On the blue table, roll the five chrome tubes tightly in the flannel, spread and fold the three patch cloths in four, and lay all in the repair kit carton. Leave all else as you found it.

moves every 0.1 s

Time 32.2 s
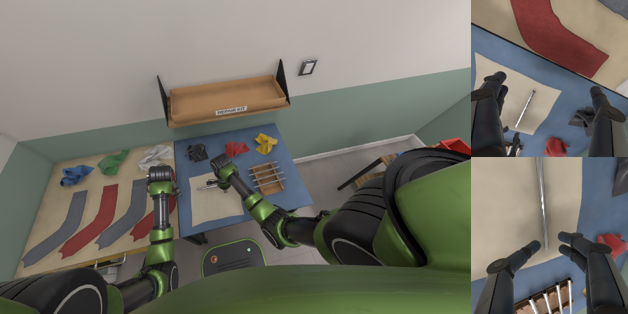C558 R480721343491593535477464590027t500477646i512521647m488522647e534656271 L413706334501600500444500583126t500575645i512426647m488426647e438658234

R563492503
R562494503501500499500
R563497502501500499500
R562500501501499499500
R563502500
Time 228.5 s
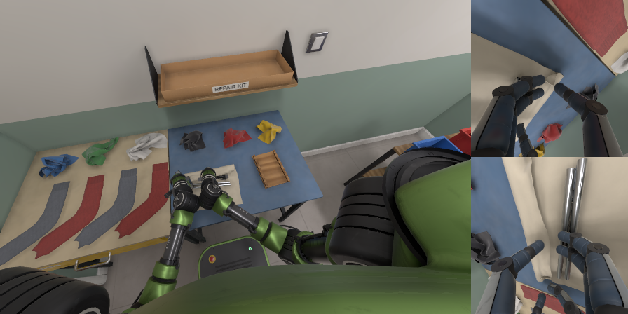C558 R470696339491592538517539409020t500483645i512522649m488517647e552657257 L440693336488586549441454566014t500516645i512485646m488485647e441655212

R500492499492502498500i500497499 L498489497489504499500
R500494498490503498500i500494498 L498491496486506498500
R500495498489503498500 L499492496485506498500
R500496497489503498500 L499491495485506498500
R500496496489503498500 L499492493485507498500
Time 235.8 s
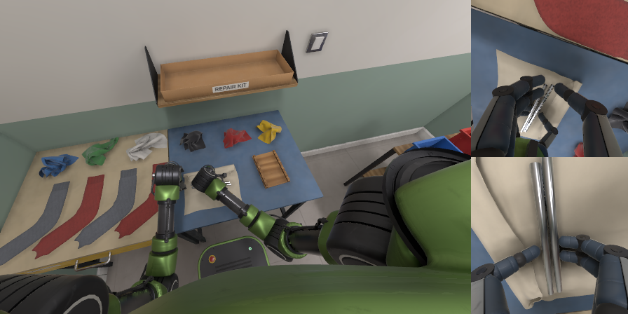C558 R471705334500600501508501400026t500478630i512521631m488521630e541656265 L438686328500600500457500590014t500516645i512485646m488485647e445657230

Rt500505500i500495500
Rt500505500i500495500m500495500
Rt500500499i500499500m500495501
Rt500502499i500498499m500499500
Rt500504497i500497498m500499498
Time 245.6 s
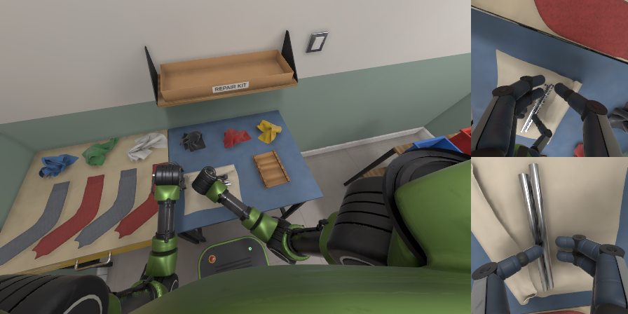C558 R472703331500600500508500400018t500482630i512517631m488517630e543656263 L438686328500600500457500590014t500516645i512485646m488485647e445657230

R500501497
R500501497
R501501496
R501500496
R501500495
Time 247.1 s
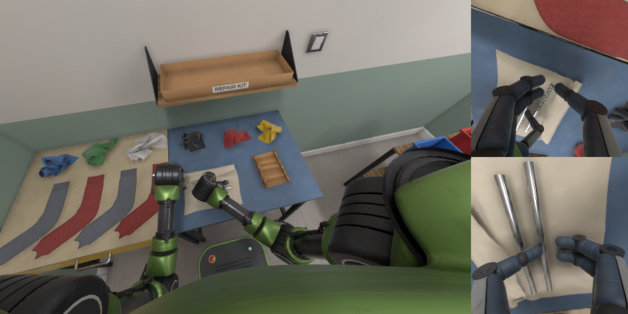C558 R472704325500600501508501400018t500482629i512517631m488517630e546656261 L438686328500600500457500590014t500516645i512485646m488485647e445657230

R501500493
R501500494
R501500495
R501500496
hold
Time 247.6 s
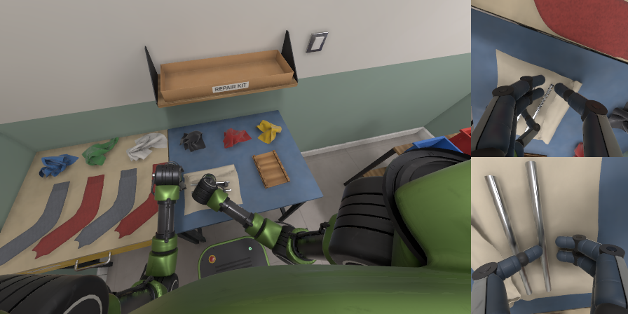C558 R472704323500600501508501400018t500482629i512517631m488517630e547657260 L438686328500600500457500590014t500516645i512485646m488485647e445657230

hold
hold
R500500501
R500500503500501500500
R500500504
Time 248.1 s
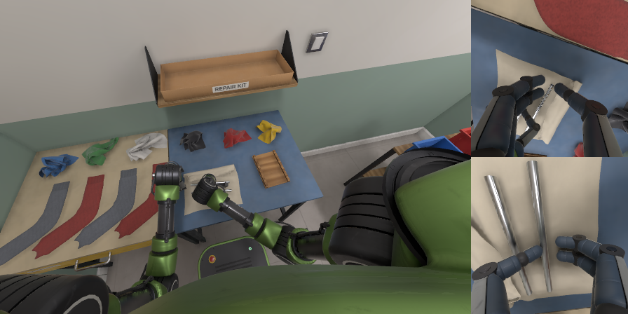C558 R472705323500600500507501400018t500482629i512517631m488517630e547657260 L438686328500600500457500590014t500516645i512485646m488485647e445657230

R500500505
R500501504
R500501503
R501501502
R501501501
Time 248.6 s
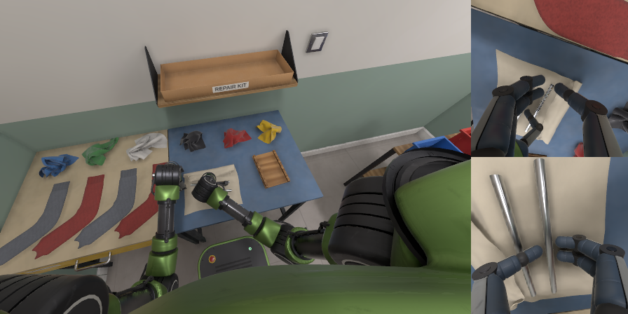C558 R472705325500600500507500400018t500482629i512517631m488517630e546656261 L438686328500600500457500590014t500516645i512485646m488485647e445657230

hold
hold
hold
Rt500504500i500495500m500496500
Rt500505500m500495500
Rt500505500i500495500m500495500
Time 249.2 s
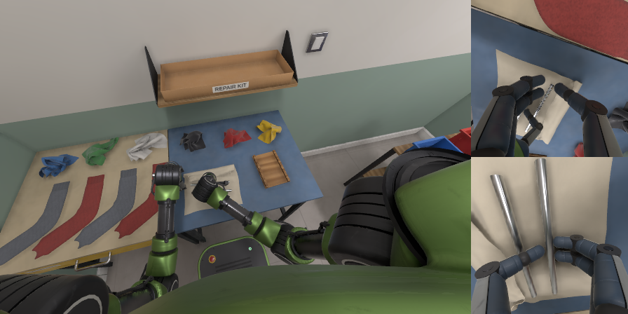C558 R472705325500600500507500400013t500484629i512514631m488514631e546656261 L438686328500600500457500590014t500516645i512485646m488485647e445657230

Rt500505500i500494500m500495500
Rt500505500i500494500m500495500
Rt500500499i500499499m500495500
Rt500502498i500499498m500499499
Rt500504497i500497497m500498498
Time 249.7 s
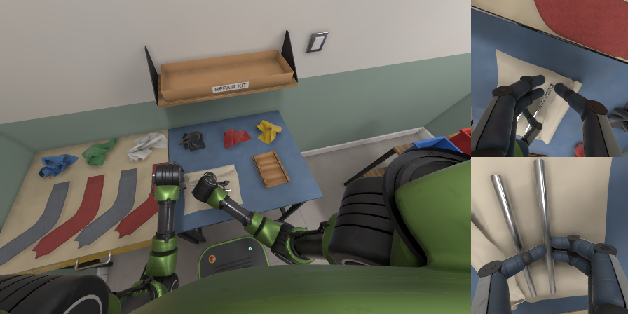C558 R472705325500600501507501400006t500487629i512510630m488510631e546656261 L438686328500600500457500590014t500516645i512485646m488485647e445657230

Ri500498499m500499498
hold
hold
Ri500497499
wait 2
R500496499
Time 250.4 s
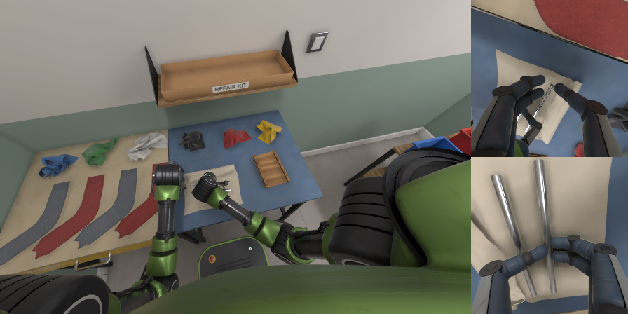C558 R472705325500600501507501400004t500489628i512510630m488510630e546656261 L438686328500600500457500590014t500516645i512485646m488485647e445657230

R500492499
R500489499
R500488500m500499500
R500488500
R501488499
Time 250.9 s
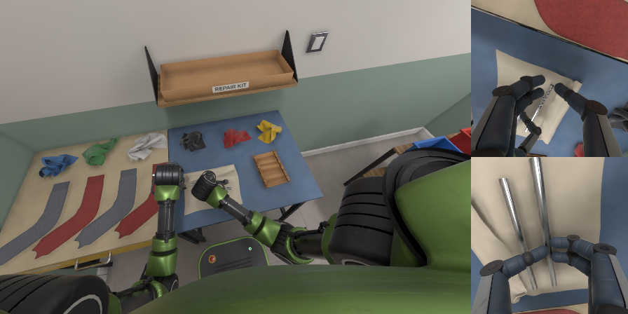C558 R472701325500600500507500400002t500490628i512509630m488509629e546656261 L438686328500600500457500590014t500516645i512485646m488485647e445657230

R501488499m500499500
R500489499
R500492499
hold
Ri500497499
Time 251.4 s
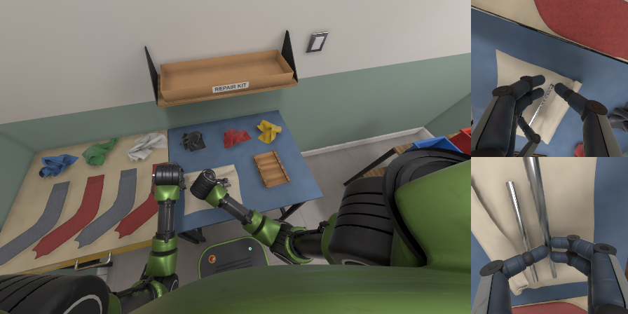C558 R472698325500600500507500400002t500490628i512509630m488508629e546656261 L438686328500600500457500590014t500516645i512485646m488485647e445657230

hold
hold
R501503500
R501507500i500497498
R501510500
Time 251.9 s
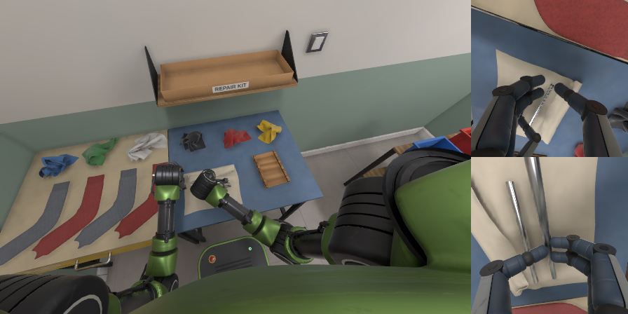C558 R472699325500600500507500400002t500490628i512509631m488508629e546656261 L438686328500600500457500590014t500516645i512485646m488485647e445657230

R500511499
R500510499
R500510499
R501508499
R501507499
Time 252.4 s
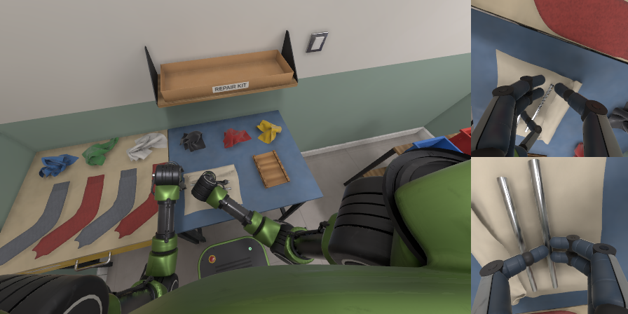C558 R472703325500600500507500400002t500490628i512509631m488508629e546656261 L438686328500600500457500590014t500516645i512485646m488485647e445657230

R501505499t500502500
R500504499i500499500
Rt500498502i500502502m500501501
Rt500500501i500500501m500500501
Rt500501499i500499500m500499500
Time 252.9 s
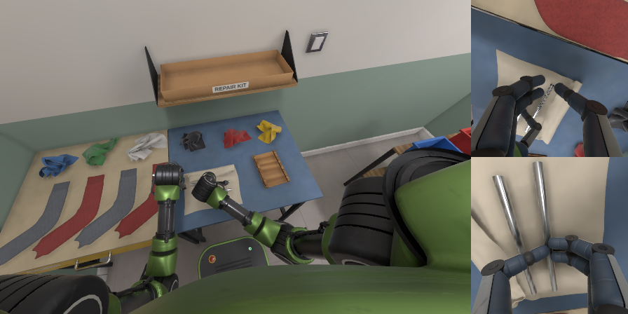C558 R472704325500600501507501400000t500491629i512507629m488508630e546656261 L438686328500600500457500590014t500516645i512485646m488485647e445657230

R501502500 L500500500
hold
R501502500499500500500i500499500
R501501499498500499500t500501500m500499500
R501501500496500499500t500499500i500501500m500501500
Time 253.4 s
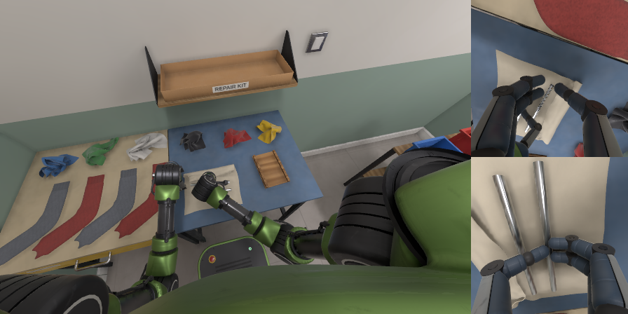C558 R472704325500600500507500400000t500491628i512507629m488508629e546656262 L438686328500600500457500590014t500516645i512485646m488485647e445657230

R500501500t500497500i500502500m500503500
R498501500t500496500i500504500m500504500
R498501499t500495501i500505501m500505501
R498501498t500494501i500508501m500506501
R499502499i500506501m500505501
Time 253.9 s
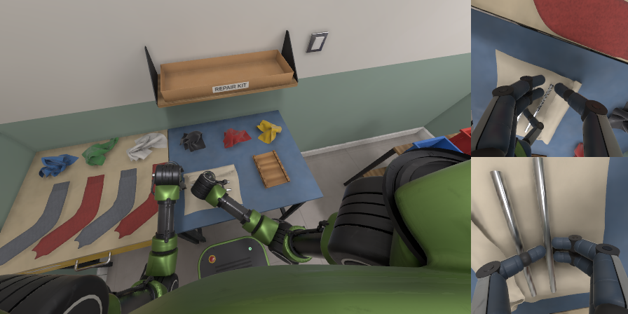C558 R472705325501600497507497400010t500485629i512512629m488513630e545656262 L438686328500600500457500590014t500516645i512485646m488485647e445657229

hold
Ri500502501
R500500499m500501500
hold
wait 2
R501500501
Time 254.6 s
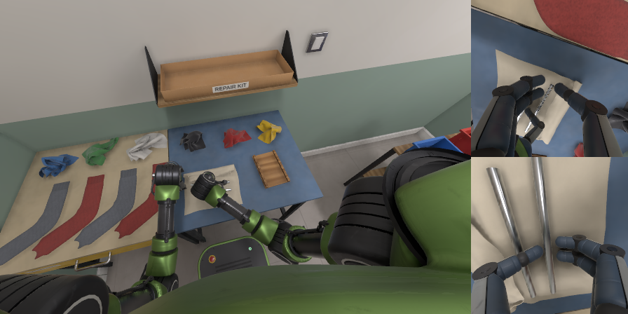C558 R471706325501600497507497400017t500482629i512517631m488517630e544656262 L438686328500600500457500590014t500516645i512485646m488485647e445657230

R501500502500501500500
R501500502
R501500501
hold
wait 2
Rt500504500i500495500m500495500
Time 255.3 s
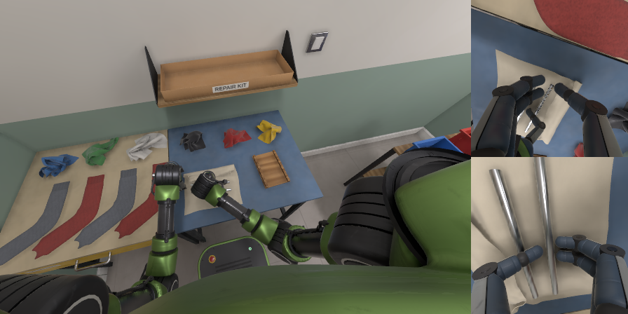C558 R471706326501600497506497400017t500482629i512517631m488517630e544656263 L438686328500600500457500590014t500516645i512485646m488485647e445657230

hold
Rt500504500i500495500m500495500
Rt500504501i500495500m500495500
Rt500500501i500495500m500495500
Rt500501499i500499499m500499499
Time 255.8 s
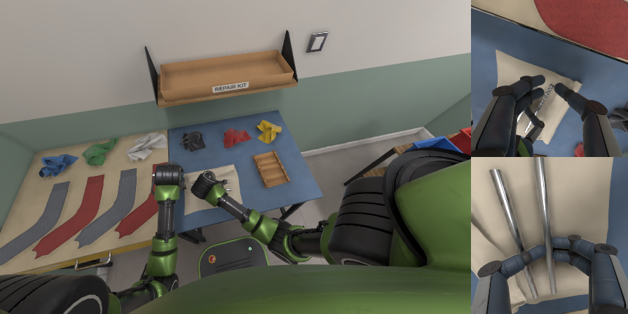C558 R471706326501600497506497400008t500486630i512511631m488510631e544656263 L438686328500600500457500590014t500516645i512485646m488485647e445657230

Rt500504497i500497498m500497498
Rt500506497i500497498m500497498
hold
hold
hold
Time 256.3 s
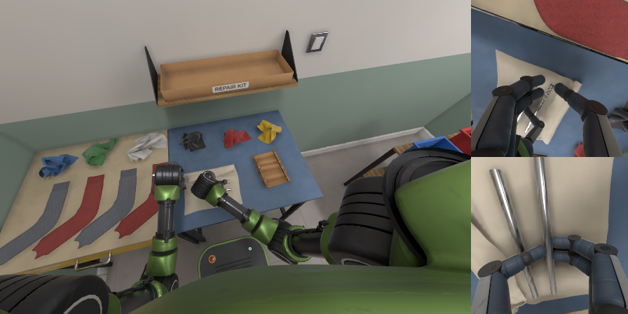C558 R471706326501600497506497400006t500487629i512511631m488511630e544656263 L438686328500600500457500590014t500516645i512485646m488485647e445657230

hold
hold
hold
R500496499
R500493499
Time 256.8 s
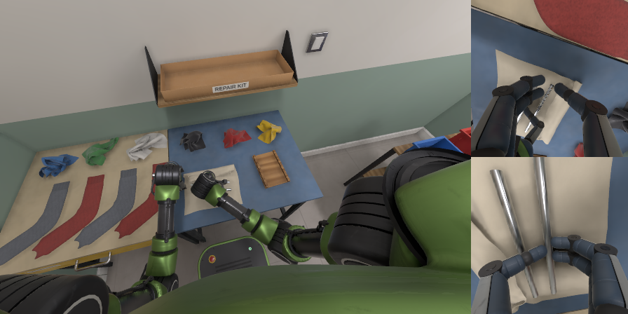C558 R471705326501600497506497400005t500488629i512510631m488510630e544656263 L438686328500600500457500590014t500516645i512485646m488485647e445657230

R500490499
R501488500
R501488500
R501488500
R500488499
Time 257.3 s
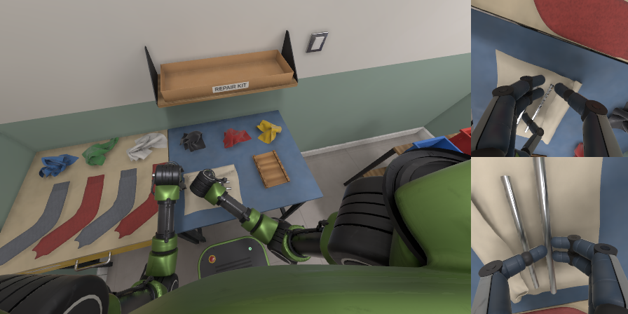C558 R471701326501600497506497400005t500488629i512510631m488510630e544656263 L438686328500600500457500590014t500516645i512485646m488485647e445657230

R500488499
R500491499
hold
hold
hold
R500499502500499500500
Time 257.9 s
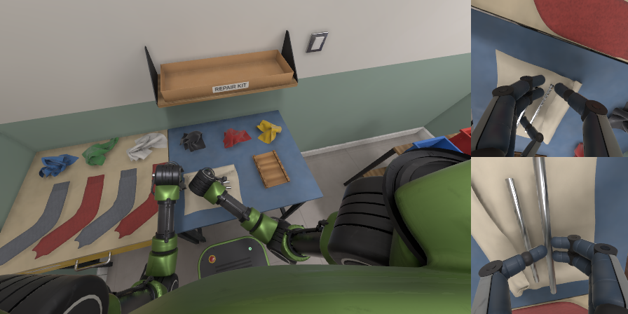C558 R471698326501600497506497400005t500488629i512510631m488510630e543656263 L438686328500600500457500590014t500516645i512485646m488485647e445657230

R499498506
R498497512501497500500
R497497516501497500500
R497497519501496500500
R496497521501496501500
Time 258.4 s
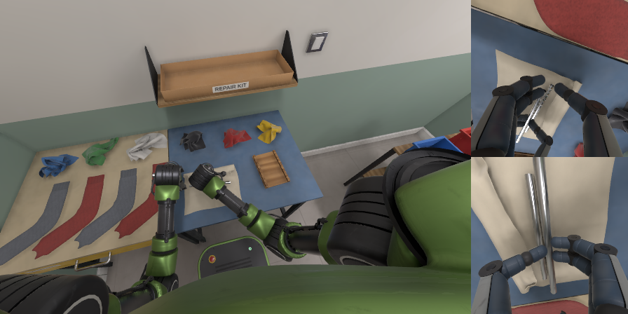C558 R470697332501600497510497401005t500488629i512510631m488510630e541656265 L438686328500600500457500590014t500516645i512485646m488485647e445657230

R496497522501495501500
R496498523501495501500
R495499523501496500500
R495499523501497500500
R496500523501497500500
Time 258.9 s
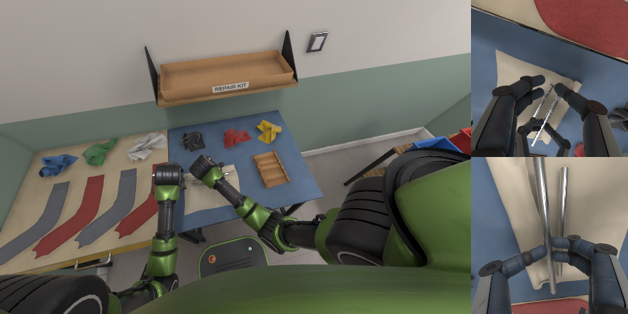C558 R468697342501600498517498401005t500488629i512510631m488510630e536654270 L438686328500600500457500590014t500516645i512485646m488485647e445657229

R496500523500497501500
R496501522500497500500
R496501520500497500500
R497501516
R498500511501498501500
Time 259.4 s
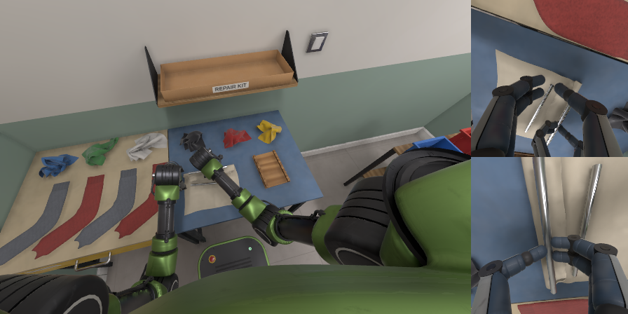C558 R466697351501600498520498402005t500488629i512510631m488510630e532653276 L438686327500600500457500590014t500516645i512485646m488485647e445657229

R499500506
hold
hold
R501499500500500500500
hold
hold
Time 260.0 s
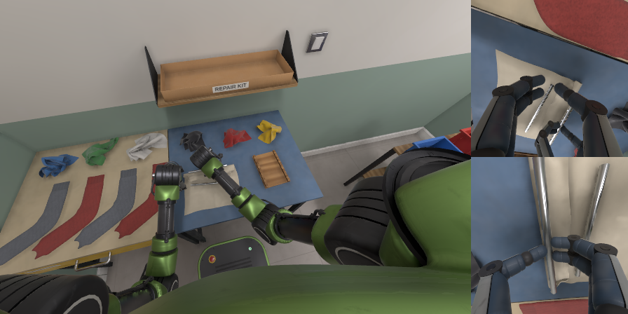C558 R466697353500600499522499402005t500488629i512510631m488510630e532652277 L438686327500600500457500590014t500516645i512485646m488485647e445657229

R501502498
R502504498
R502506498
R502506499
R501506499
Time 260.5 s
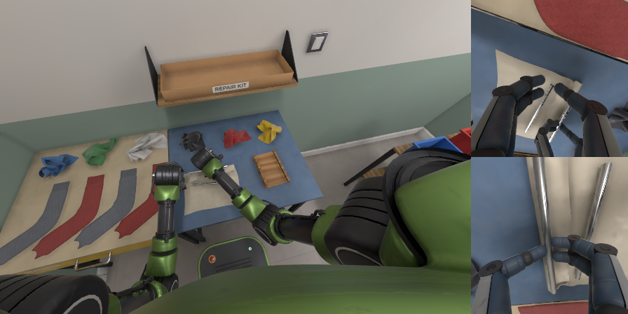C558 R466699352500600499522499402005t500488629i512510631m488510630e532652276 L438686327500600500457500590014t500516645i512485646m488485647e445657229

R501505499
R500504499t500502499
R500503499
R500502500
R501501500
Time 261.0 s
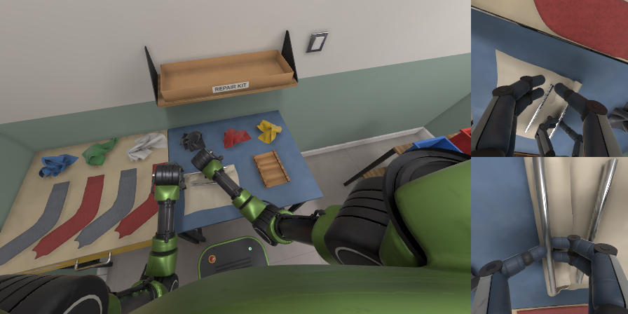C558 R466702352500600499522499402005t500488629i512510631m488510630e532653276 L438686327500600500457500590014t500516645i512485646m488485647e445657229

hold
R501500499
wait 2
Rt500501499i500498499m500498499
Rt500501500i500499500m500499500
Rt500498500i500502500m500502500
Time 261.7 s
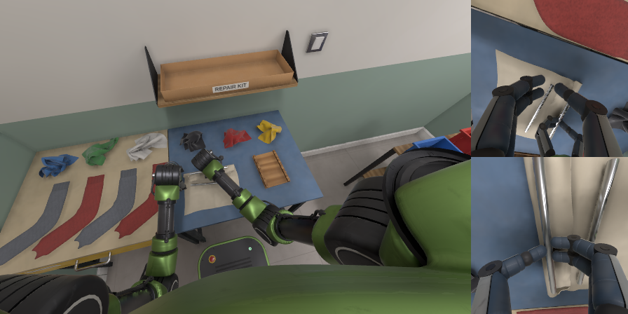C558 R466702352500600499522499402006t500488629i512510631m488510631e532653276 L438686327500600500457500590014t500516645i512485646m488485647e445657229

Rt500497500i500503500m500503500
Ri500503500m500503500
Ri500503500m500503500
hold
hold
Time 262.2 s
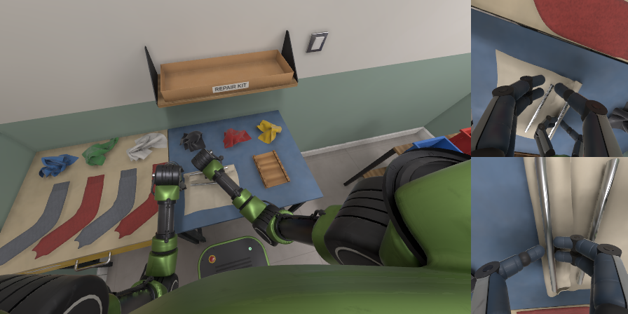C558 R466702352500600499522499402013t500485629i512514631m488514631e532653276 L438686328500600500457500590014t500516645i512485646m488485647e445657229

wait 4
R500495499t500497500i500503500m500503500
R501490498
R501485495500501500500
R503483489500503500500
R504487481500505500500
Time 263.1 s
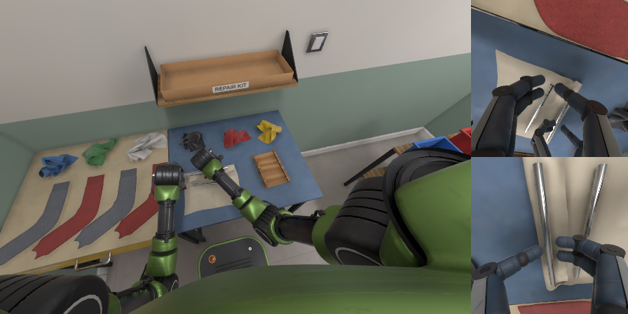C558 R467698351500600499520499402018t500482629i512517631m488517631e533653275 L438686327500600500457500590014t500516645i512485646m488485647e445657229

R506492474499506499500
R506498470499506499500
R506502471499506499500
R505508473499506500500
R505512478499505500500
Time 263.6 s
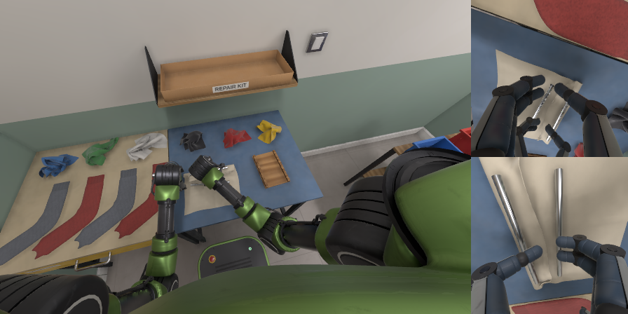C558 R469697339501600498511498401018t500482629i512517631m488517631e537655270 L438686328500600500457500590014t500516645i512485646m488485647e445657230

R503513484499504500500
R502512491
hold
R500504498
hold
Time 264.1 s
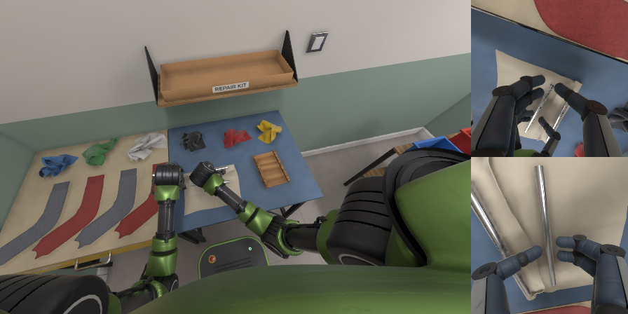C558 R470701335501600497508497400018t500482629i512517631m488517631e539655267 L438686328500600500457500590014t500516645i512485646m488485647e445657230

hold
hold
R501502500
R500506500
R500508500
R500508500
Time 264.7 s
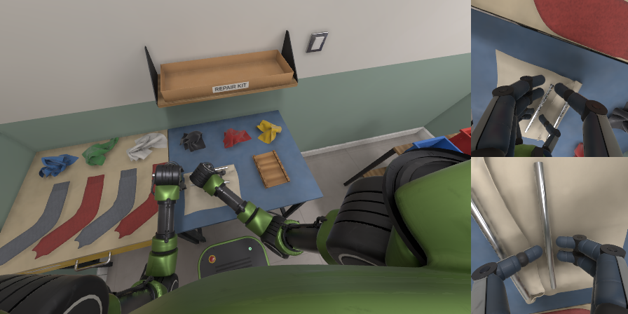C558 R469703335501600497508497400018t500482629i512517631m488517631e539655267 L438686328500600500457500590014t500516645i512485646m488485647e445657230

R500506499
R501505499
R501504499
hold
hold
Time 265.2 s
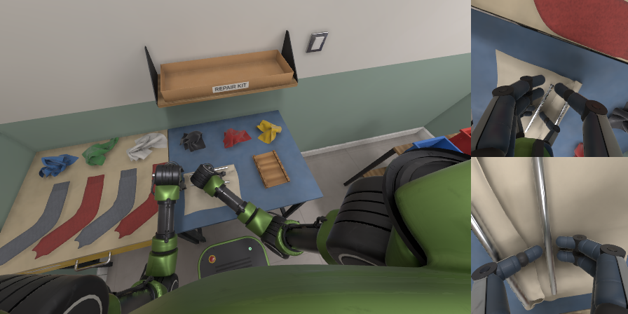C558 R469706335501600497508497400018t500482629i512517631m488517631e539655267 L438686328500600500457500590014t500516645i512485646m488485647e445657230

hold
Rt500504500i500496500m500496500
Ri500495500m500495500
Rt500505500i500495500m500495500
Rt500505500i500495500m500495500
Rt500505500i500495500m500495500
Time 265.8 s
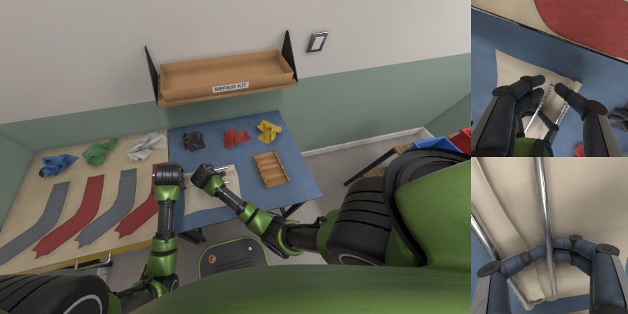C558 R469706335501600497508497400008t500487630i512512631m488512631e539655267 L438686328500600500457500590014t500516645i512485646m488485647e445657230

Rt500501500i500499500m500499500
Rt500502498i500498498m500498498
Rt500503497
hold
Rt500504498i500497499m500497499
hold
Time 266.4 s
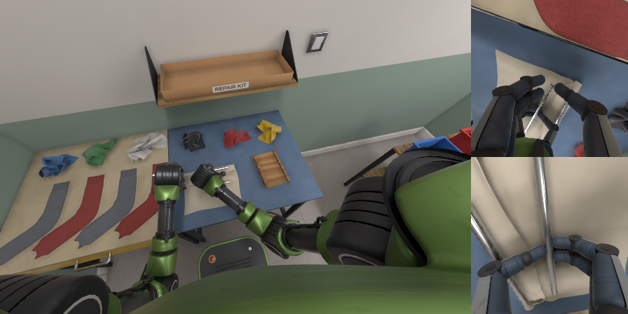C558 R469706335501600497508497400007t500488629i512512631m488512630e539655267 L438686328500600500457500590014t500516645i512485646m488485647e445657230

hold
hold
hold
R500496499
R500492499
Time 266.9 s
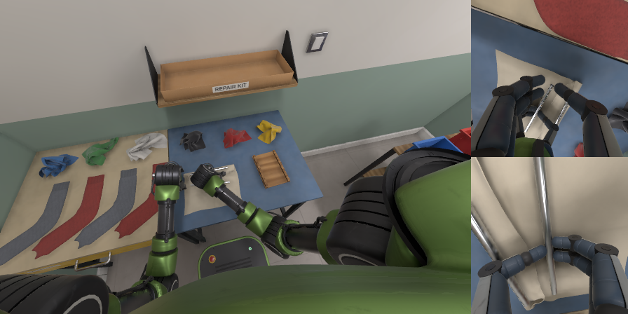C558 R469706335501600497508497400007t500488629i512511631m488512631e539655267 L438686328500600500457500590014t500516645i512485646m488485647e445657230

R500489499
R501488499
R501488500t500502500
R501488500
R501488500i500497498m500497498
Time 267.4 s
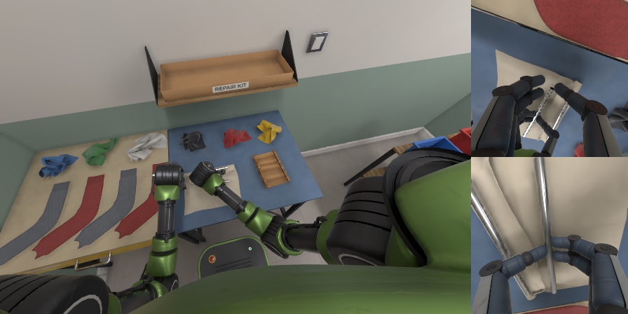C558 R469701335501600497508497400005t500489629i512511631m488511631e539655268 L438686328500600500457500590014t500516645i512485646m488485647e445657230

R500488499
R500489499
R500491499
hold
hold
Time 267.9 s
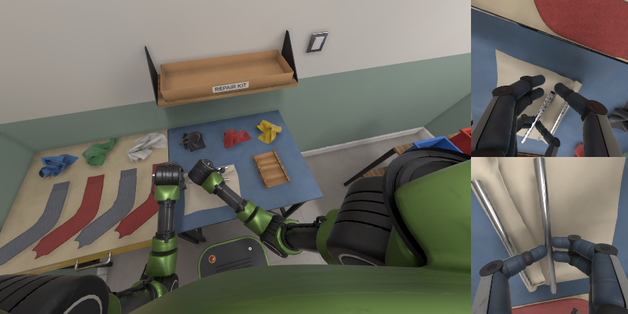C558 R469697335501600497508497400005t500489629i512511631m488511630e538655268 L438686328500600500457500590014t500516645i512485646m488485647e445657230

R501499499
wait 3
R500499501501500500500
R500499502503499501500
R499498504505498501500
R499498505507498502500
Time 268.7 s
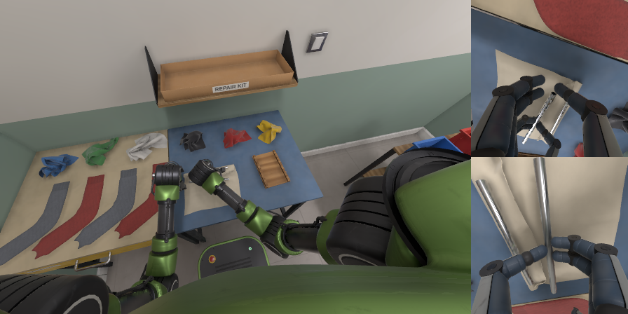C558 R469697336500600500509500400005t500489629i512511631m488511630e539655267 L438686328500600500457500590014t500516645i512485646m488485647e445657229

R499497507509498502500
R499498508510497502500
R499499508511497502500
R499499508511497502500
R499499508510497502500
